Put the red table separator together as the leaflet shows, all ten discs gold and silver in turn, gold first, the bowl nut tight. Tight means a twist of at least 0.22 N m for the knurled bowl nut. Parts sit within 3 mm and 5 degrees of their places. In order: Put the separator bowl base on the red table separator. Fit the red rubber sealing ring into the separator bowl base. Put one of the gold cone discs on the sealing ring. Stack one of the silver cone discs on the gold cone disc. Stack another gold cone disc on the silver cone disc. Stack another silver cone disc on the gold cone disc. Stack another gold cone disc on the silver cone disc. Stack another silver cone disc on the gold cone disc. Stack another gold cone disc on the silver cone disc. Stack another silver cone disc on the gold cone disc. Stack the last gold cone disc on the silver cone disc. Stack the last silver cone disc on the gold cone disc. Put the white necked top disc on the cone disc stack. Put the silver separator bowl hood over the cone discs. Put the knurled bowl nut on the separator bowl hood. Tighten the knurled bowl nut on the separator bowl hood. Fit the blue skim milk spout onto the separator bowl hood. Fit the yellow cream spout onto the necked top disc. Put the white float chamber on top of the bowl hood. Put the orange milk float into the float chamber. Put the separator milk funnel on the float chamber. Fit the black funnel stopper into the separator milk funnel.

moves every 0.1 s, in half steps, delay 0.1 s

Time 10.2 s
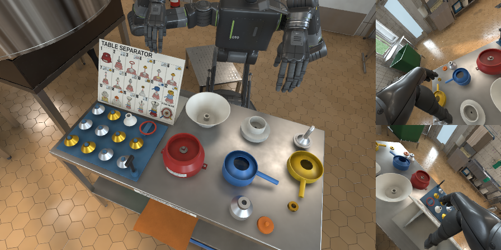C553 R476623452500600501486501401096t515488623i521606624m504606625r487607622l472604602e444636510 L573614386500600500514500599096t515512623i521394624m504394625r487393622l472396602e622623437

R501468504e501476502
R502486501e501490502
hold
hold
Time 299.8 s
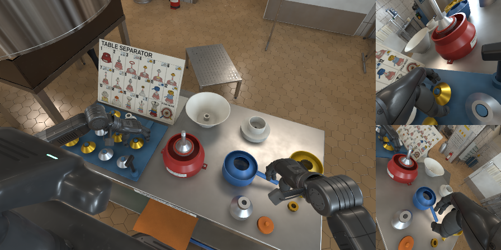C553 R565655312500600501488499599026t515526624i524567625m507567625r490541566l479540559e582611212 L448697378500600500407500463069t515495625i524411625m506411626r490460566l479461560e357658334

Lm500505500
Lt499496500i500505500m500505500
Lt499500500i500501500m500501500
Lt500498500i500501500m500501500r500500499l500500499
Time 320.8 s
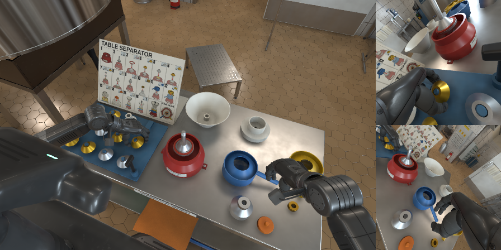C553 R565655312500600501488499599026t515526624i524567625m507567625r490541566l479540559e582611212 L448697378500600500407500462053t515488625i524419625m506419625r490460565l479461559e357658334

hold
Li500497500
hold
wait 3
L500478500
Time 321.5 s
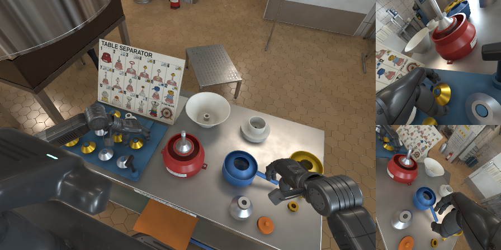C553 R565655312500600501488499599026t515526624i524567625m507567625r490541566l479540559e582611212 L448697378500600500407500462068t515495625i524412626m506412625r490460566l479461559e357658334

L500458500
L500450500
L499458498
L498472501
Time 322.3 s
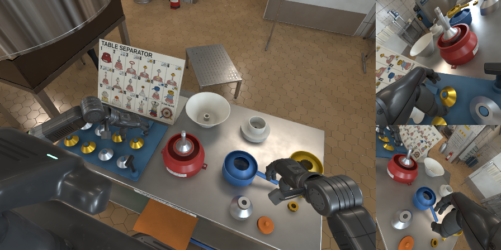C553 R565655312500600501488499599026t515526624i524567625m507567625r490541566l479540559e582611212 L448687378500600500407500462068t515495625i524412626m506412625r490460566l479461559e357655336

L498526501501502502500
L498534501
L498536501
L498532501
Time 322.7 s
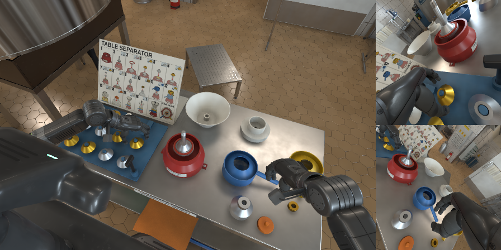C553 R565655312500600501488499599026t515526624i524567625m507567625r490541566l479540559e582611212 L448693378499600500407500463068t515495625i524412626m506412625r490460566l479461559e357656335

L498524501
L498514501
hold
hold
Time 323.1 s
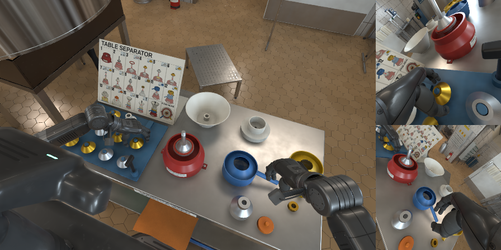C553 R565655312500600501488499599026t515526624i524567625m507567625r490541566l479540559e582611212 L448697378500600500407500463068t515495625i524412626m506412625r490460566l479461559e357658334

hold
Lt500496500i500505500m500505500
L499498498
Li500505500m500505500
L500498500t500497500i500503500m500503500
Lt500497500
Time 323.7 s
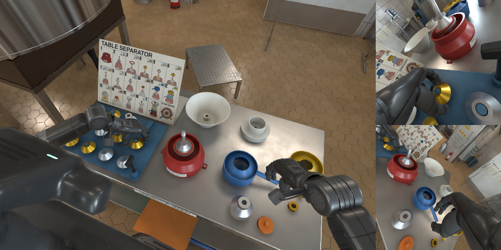C553 R565655312500600501488499599026t515526624i524567625m507567625r490541566l479540559e582611212 L448697378500600500407500463060t515492625i524416626m506416625r490460566l479461559e357658334

Lt500497500
Li500502500m500502500
Lr500500499l500500499
Li500501500m500501500r500500501l500500501
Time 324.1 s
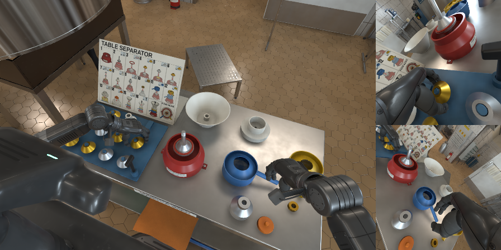C553 R565655312500600501488499599026t515526624i524567625m507567625r490541566l479540559e582611212 L448697378500600500407500463055t515489625i524419626m506419625r490460566l479461559e357658334

Lt500497500i500501500m500501500r500500499l500500499
Lr500499498
Ll500499498
hold
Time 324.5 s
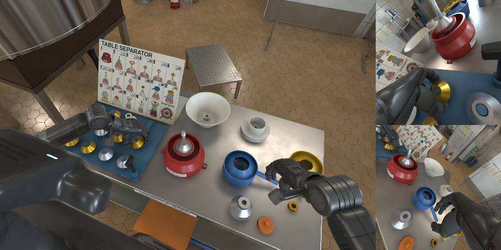C553 R565655312500600501488499599026t515526624i524567625m507567625r490541566l479540559e582611212 L448697378500600500407500463052t515487625i524420626m506420625r490460564l479461559e358658334

Lt500501500i500499500m500498500r500500502l500500501
hold
Lt500506500i500494500m500494500
Lt500508500i500492500m500492500l501500501
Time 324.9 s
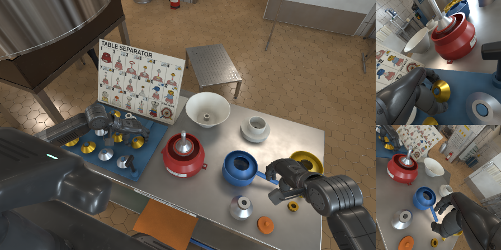C553 R565655312500600501488499599026t515526624i524567625m507567625r490541566l479540559e582611212 L448697378500600500407500463053t515487625i524419626m506419625r490459565l478461559e358658334

Lm500494500r500501501
hold
hold
hold
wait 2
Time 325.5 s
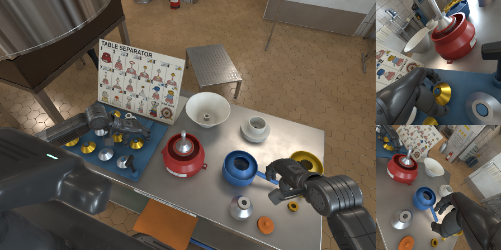C553 R565655312500600501488499599026t515526624i524567625m507567625r490541566l479540559e582611212 L448697378500600500407500463068t515495625i524412626m506412625r490460566l479461560e358658334

L500478500
L498456501
L498450501
L499460498
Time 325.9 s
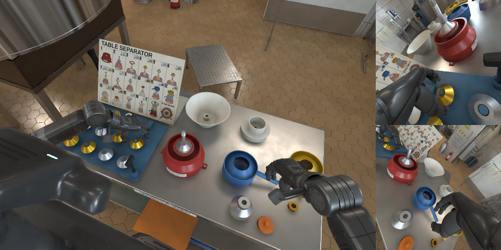C553 R565655312500600501488499599026t515526624i524567625m507567625r490541566l479540559e582611212 L448691378500600500407500463068t515495625i524412626m506411625r490460566l479461560e357657335

L498474501
L498490501
hold
hold
L500512500
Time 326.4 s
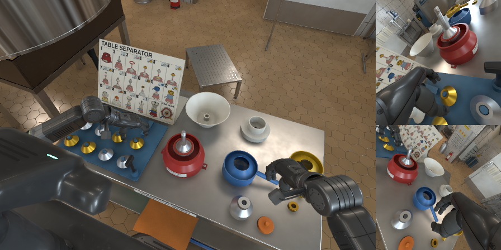C553 R565655312500600501488499599026t515526624i524567625m507567625r490541566l479540559e582611212 L448687378500600500407500463068t515495625i524412626m506411625r490460566l479461560e357655336

L500526500
L500534500
L500534500
L499532498
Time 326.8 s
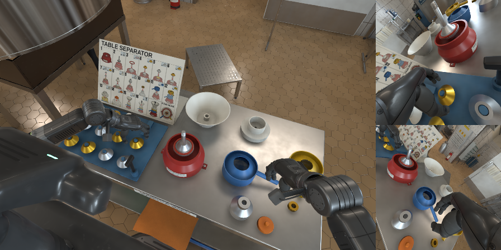C553 R565655312500600501488499599026t515526624i524567625m507567625r490541566l479540559e582611212 L448691378500600500407500463068t515495625i524412626m506411625r490460566l479461560e357656335

L499524498499498498500
L499514498
hold
hold
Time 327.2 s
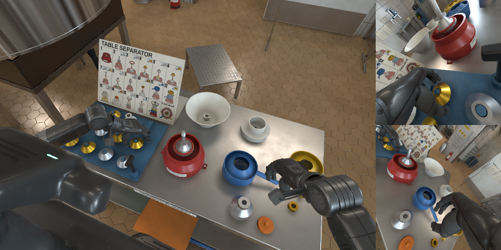C553 R565655312500600501488499599026t515526624i524567625m507567625r490541566l479540559e582611212 L448697377500600499407500462068t515495625i524412626m506411625r490460566l479461560e357658334

L498500501t500499500i500502500m500503500
Lt500496500i500504500m500505500
L499498503i500504500m500505500
L499498503i500504500m500504500
Lt500497500i500504500m500503500
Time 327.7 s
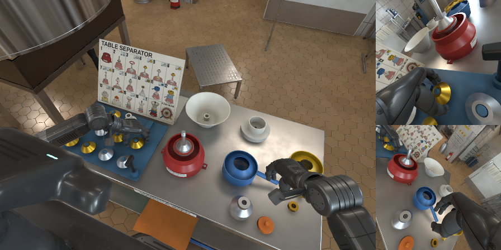C553 R565655312500600501488499599026t515526624i524567625m507567625r490541566l479540559e582611212 L448697378500600500407500462061t515492625i524416626m506416625r490460566l479461560e357658334

Lt500497500
Lt500497500
Li500501500m500502500r500500499l500500499
Lm501500500l500501500
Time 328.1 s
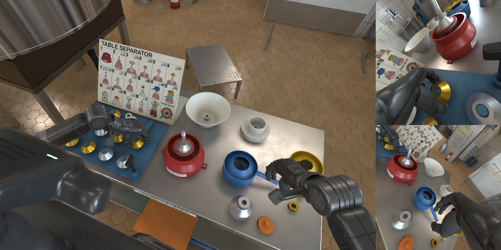C553 R565655312500600501488499599026t515526624i524567625m507567625r490541566l479540559e582611212 L448697378500600500407500462055t515489625i524419626m506419625r490460566l479461560e357658334

Lm500499500
Lm500499500
Li500499500
Ll500499500
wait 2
Lt500506500i500494500m500494500
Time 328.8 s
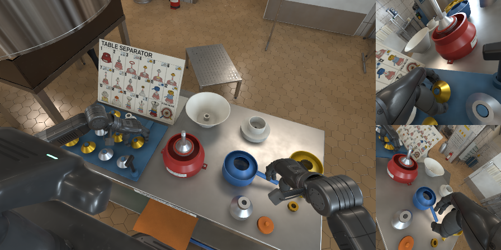C553 R565655312500600501488499599026t515526624i524567625m507567625r490541566l479540559e582611212 L448697378500600500407500462055t515488625i524418626m506419625r491460566l479461559e357658334

Lt500507500i500493500m500493500
Lm500494500
hold
hold
hold
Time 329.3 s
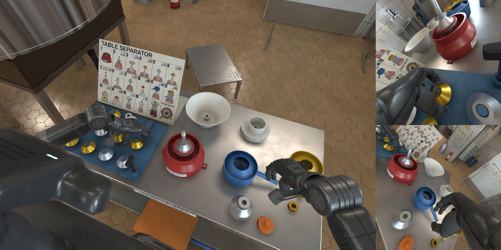C553 R565655312500600501488499599026t515526624i524567625m507567625r490541566l479540559e582611212 L448697378500600500407500462068t515495625i524412626m506411625r491460566l479461560e357658334

L499478498
L499458498
L500450500
L499458498
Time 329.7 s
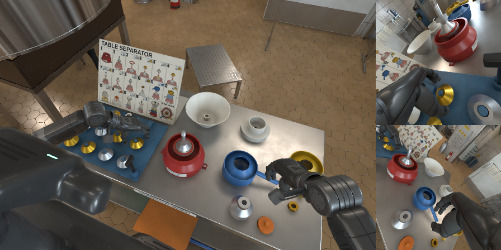C553 R565655312500600501488499599026t515526624i524567625m507567625r490541566l479540559e582611212 L448693378500600500407500462069t515495625i524412626m506411625r491460566l479461560e357657335

L498472501
hold
hold
hold
hold
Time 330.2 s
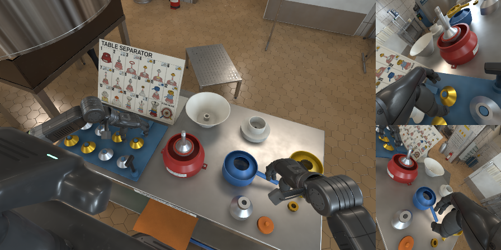C553 R565655312500600501488499599026t515526624i524567625m507567625r490541566l479540559e582611212 L448687378500600500407500462069t515495625i524412626m506411625r491460566l479461560e357655336

L500512500
L500524500
L499534498
L499534498503500501500
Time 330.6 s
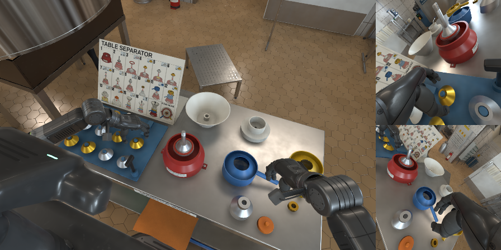C553 R565655312500600501488499599026t515526624i524567625m507567625r490541566l479540559e582611212 L448691378500600500407500462069t515495625i524412626m506411625r491460566l479461560e357656336

L500530500
L500524500
L498514501
L498504501
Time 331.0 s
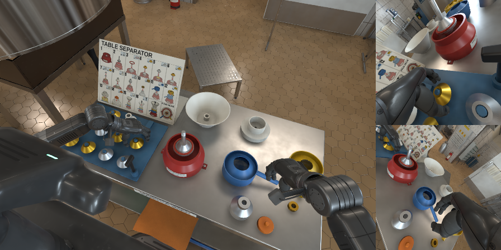C553 R565655312500600501488499599026t515526624i524567625m507567625r490541566l479540559e582611212 L448696377500600501407500462069t515495625i524412626m506411625r491460566l479461560e357658334

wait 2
Lt500496500i500504500m500505500
L500500500
Li500504500m500505500
Lt500497500i500504500m500504500
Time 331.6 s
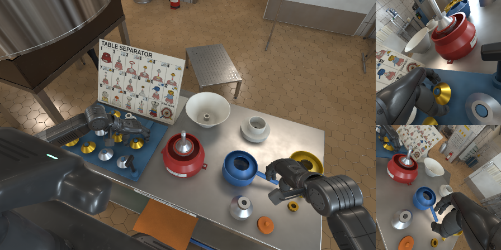C553 R565655312500600501488499599026t515526624i524567625m507567625r490541566l479540559e582611212 L448697378500600501407500462063t515493625i524415626m506415625r491460566l479461560e357658334

Lt500497500
Lt500497500
Lt500499500m500501500
Lt500498500i500502500m500501500r500499499l500500499
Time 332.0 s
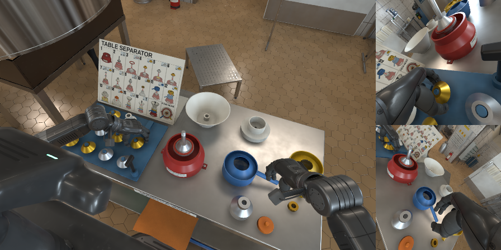C553 R565655312500600501488499599026t515526624i524567625m507567625r490541566l479540559e582611212 L448697378500600501407500462056t515490625i524418626m506419625r491460566l479461560e357658334

Lt500500499i500501500r499500500l500501500
Lt500498500i500501500r500500499l500500499
Li500499500m500499500r500500501l500500501
hold
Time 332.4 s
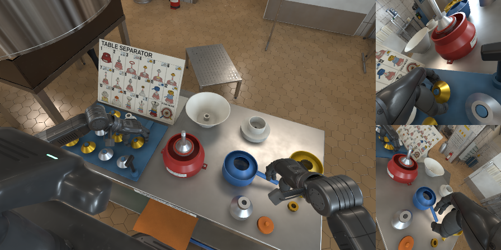C553 R565655312500600501488499599026t515526624i524567625m507567625r490541566l479540559e582611212 L448697378500600501407500462054t515489624i524420626m506420625r490460565l479461559e357658334

hold
hold
Lt500501500i500499500m500499500
Lt500507500i500493500m500493500
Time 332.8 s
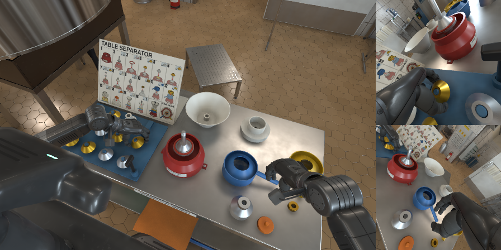C553 R565655312500600501488499599026t515526624i524567625m507567625r490541566l479540559e582611212 L448697378500600501407500462054t515487625i524419626m506419625r490460566l478461560e357658334

Lt500508500i500493500m500493500
hold
hold
hold
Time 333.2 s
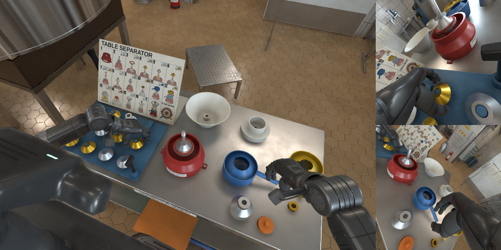C553 R565655312500600501488499599026t515526624i524567625m507567625r490541566l479540559e582611212 L448697378500600501407500462068t515495625i524412626m506412625r490460566l478461560e357658334

hold
L498478501
L498456501
L500448500
L499458498
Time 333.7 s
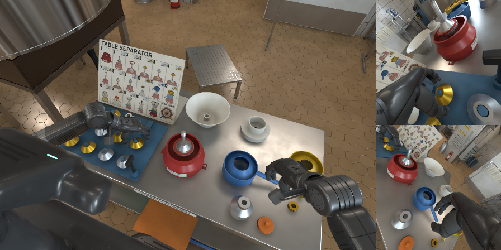C553 R565655312500600501488499599026t515526624i524567625m507567625r490541566l479540559e582611212 L448693378500600501407500462069t515495625i524412626m506412625r490460566l478461560e357657335

L498474501
hold
hold
hold
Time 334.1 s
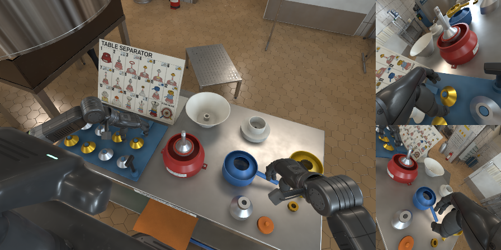C553 R565655312500600501488499599026t515526624i524567625m507567625r490541566l479540559e582611212 L448687378500600501407500462069t515495625i524412626m506412625r490460566l478461560e357655336

hold
L499512498500502500500
L499526498
L500534500
L498534501499500498500
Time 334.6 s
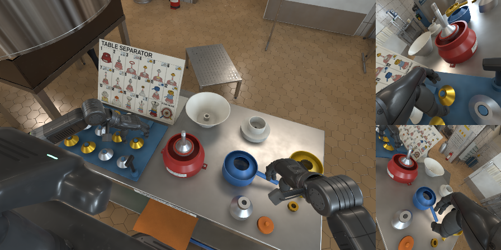C553 R565655312500600501488499599026t515526624i524567625m507567625r490541566l479540559e582611212 L448691377500600501407500463069t515495625i524412626m506412625r490460566l478461560e357656336

L498532501
L499526498
L499514498
hold
